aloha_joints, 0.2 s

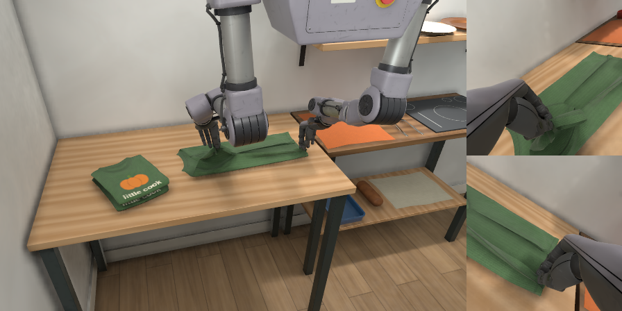R joints -14 -9 85 8 -38 -11, 359 -163 43, -5 17 -98, 100 9 -4, 0, tips 13 41 125, 21 50 126, 5 54 126, -11 47 122, -28 49 109. L joints -14 -5 98 16 -52 -16, 367 181 98, -8 -20 -98, -98 20 4, 0, tips 15 -37 125, 21 -51 126, 5 -49 124, -11 -47 122, -28 -48 109. Torso joints 696. Base. Camera -696 407 756, 81 -22 -55, -26 -97 1
[-0.252, -0.081, 1.704, 0.286, -0.915, -0.284, 0.00, 0.015, -0.037, 0.125, 0.021, -0.051, 0.126, 0.005, -0.049, 0.124, -0.011, -0.047, 0.122, -0.028, -0.048, 0.109, -0.240, -0.159, 1.483, 0.133, -0.659, -0.193, 0.00, 0.013, 0.041, 0.125, 0.021, 0.050, 0.126, 0.005, 0.054, 0.126, -0.011, 0.047, 0.122, -0.028, 0.049, 0.109, 0.696, 0.000, 0.000, 0.000]

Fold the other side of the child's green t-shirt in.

[-0.193, -0.074, 1.625, 0.294, -0.891, -0.298, 0.00, 0.019, -0.070, 0.109, 0.019, -0.031, 0.116, 0.005, -0.043, 0.121, -0.010, -0.047, 0.122, -0.028, -0.048, 0.109, -0.222, -0.156, 1.461, 0.133, -0.654, -0.190, 0.00, 0.019, 0.073, 0.109, 0.019, 0.031, 0.117, 0.005, 0.045, 0.121, -0.011, 0.047, 0.122, -0.029, 0.049, 0.109, 0.696, 0.000, 0.000, 0.000]
